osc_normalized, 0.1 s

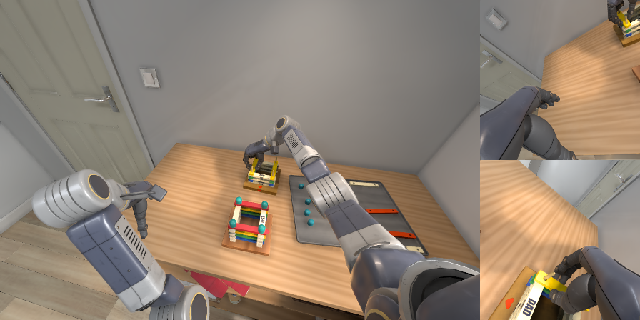R 690 -226 87, 0 0 -100, 50 86 0, 13, tips 15 32 124, 24 60 126, 6 60 125, -10 43 56, -22 41 51. L 456 143 203, 0 0 -100, -99 12 0, 96, tips 15 12 123, 21 -106 124, 4 -106 125, -13 -107 122, -28 -104 102. Base. Camera 117 -22 626, 75 -19 -64, -24 -97 0

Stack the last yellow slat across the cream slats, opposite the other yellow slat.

[0.000, 0.000, -0.003, 0.000, 0.000, 0.000, 1.00, -0.003, -0.050, 0.016, 0.006, 0.028, 0.009, 0.000, 0.025, 0.009, 0.000, 0.000, 0.000, 0.000, 0.000, 0.000, 0.000, 0.000, 0.000, 0.000, 0.000, 0.000, -1.00, 0.000, 0.000, 0.000, 0.000, 0.000, 0.000, 0.000, 0.000, 0.000, 0.000, 0.000, 0.000, 0.000, 0.000, 0.000, 0.000, 0.000, 0.000]
